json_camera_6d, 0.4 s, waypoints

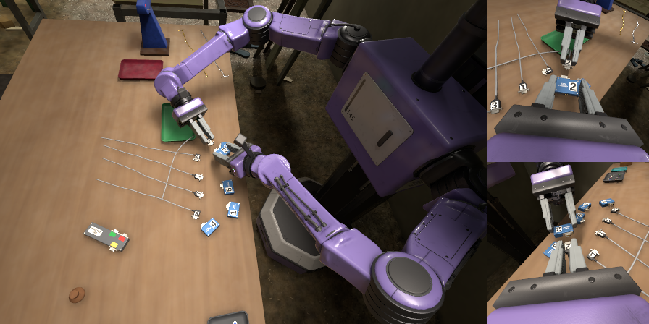R -113 -74 799, 56 83 2, -75 52 -42, 14. L -59 -30 777, -65 -27 71, 71 -55 44, 44. Camera 705, 11 -52 -84
{"right": {"position": [-0.113, -0.074, 0.799], "rotation": [0.354, -0.218, -0.909, -0.746, 0.520, -0.415], "gripper": 0.014}, "left": {"position": [-0.059, -0.030, 0.777], "rotation": [-0.274, -0.790, -0.549, 0.707, -0.552, 0.441], "gripper": 0.044}}

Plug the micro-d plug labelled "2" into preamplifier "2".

{"right": {"position": [-0.109, -0.070, 0.798], "rotation": [0.354, -0.219, -0.910, -0.747, 0.519, -0.415], "gripper": 0.000}, "left": {"position": [-0.059, -0.031, 0.777], "rotation": [-0.254, -0.804, -0.537, 0.743, -0.518, 0.424], "gripper": 0.034}}
